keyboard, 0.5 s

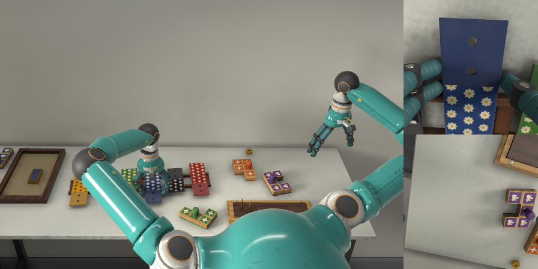R 443 850 1182, -1 100 0, -94 -1 -35, 126, tips 0 -75 146, 12 74 147, -12 74 147. L -148 1042 1172, 3 100 -1, -99 3 -11, 56, tips 0 37 146, 12 -36 147, -12 -36 147. Base. Camera 1063, 1 57 82, 100 -2 0

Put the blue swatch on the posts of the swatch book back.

L> r9 x19 thumb 0 -13 -3 index 0 10 -2 middle 0 11 -2
